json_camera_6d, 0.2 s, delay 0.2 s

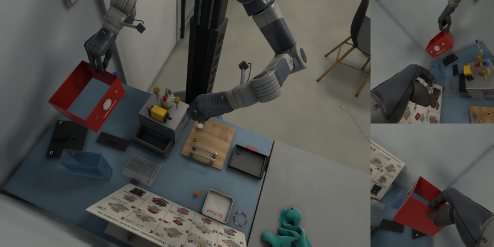R -297 -190 863, -23 70 68, -49 52 -70, 0, tips 14 40 123, 24 51 125, 7 52 126, -10 43 55, -22 42 51. L 46 -27 800, -29 46 84, 95 10 28, 19, tips 15 -30 124, 23 -64 125, 6 -64 126, -10 -40 66, -21 -39 59. Base. Camera 1068, 4 -48 -88
{"right": {"position": [-0.297, -0.190, 0.863], "rotation": [0.842, 0.492, -0.220, -0.487, 0.521, -0.701], "gripper": 0.000, "thumb": [0.014, 0.040, 0.123], "index": [0.024, 0.051, 0.125], "middle": [0.007, 0.052, 0.126], "ring": [-0.010, 0.043, 0.055], "little": [-0.022, 0.042, 0.051]}, "left": {"position": [0.046, -0.027, 0.800], "rotation": [-0.043, -0.879, 0.474, 0.955, 0.103, 0.278], "gripper": 0.019, "thumb": [0.015, -0.030, 0.124], "index": [0.023, -0.064, 0.125], "middle": [0.006, -0.064, 0.126], "ring": [-0.010, -0.040, 0.066], "little": [-0.021, -0.039, 0.059]}, "base": [0.000, 0.000, 0.000]}

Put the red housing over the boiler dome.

{"right": {"position": [-0.264, -0.192, 0.862], "rotation": [0.966, 0.245, -0.087, -0.225, 0.622, -0.750], "gripper": 0.000, "thumb": [0.022, 0.082, 0.096], "index": [0.017, 0.027, 0.113], "middle": [0.003, 0.029, 0.110], "ring": [-0.010, 0.044, 0.055], "little": [-0.021, 0.041, 0.051]}, "left": {"position": [0.047, -0.027, 0.800], "rotation": [-0.043, -0.879, 0.475, 0.955, 0.103, 0.277], "gripper": 0.020, "thumb": [0.014, -0.029, 0.124], "index": [0.024, -0.065, 0.125], "middle": [0.007, -0.064, 0.125], "ring": [-0.010, -0.041, 0.066], "little": [-0.021, -0.039, 0.059]}, "base": [0.000, 0.000, 0.000]}
